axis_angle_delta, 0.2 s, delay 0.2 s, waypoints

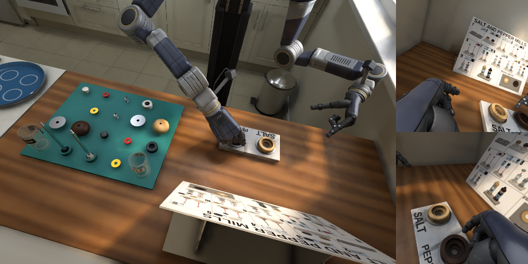R 509 116 904, -32 33 -89, 71 70 0, 48, tips 15 4 125, 15 90 126, 6 44 74, -10 41 66, -22 39 60. L 403 391 950, 30 -81 -50, -94 -34 0, 72, tips 15 12 123, 15 -106 124, 6 -44 74, -10 -40 66, -22 -39 59. Base. Camera 928 48 1463, -57 -8 -82, -24 97 7

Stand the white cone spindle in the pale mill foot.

right position: 3.0 -6.8 3.9; rotation: 0.01 0.92 0.40 0.1; gripper: 3.3; thumb: -0.1 1.0 0.0; index: 0.0 -1.0 0.0; middle: 0.0 0.0 0.0; ring: 0.0 0.0 0.0; little: 0.0 0.0 -0.1
left position: 0.0 0.0 0.0; rotation: 0.73 0.68 -0.12 1.0; gripper: 7.1; thumb: 0.0 0.0 0.0; index: 0.1 0.0 0.0; middle: 0.0 0.0 0.0; ring: 0.0 0.0 0.0; little: 0.0 0.0 0.1
base: 0.0 0.0 0.0
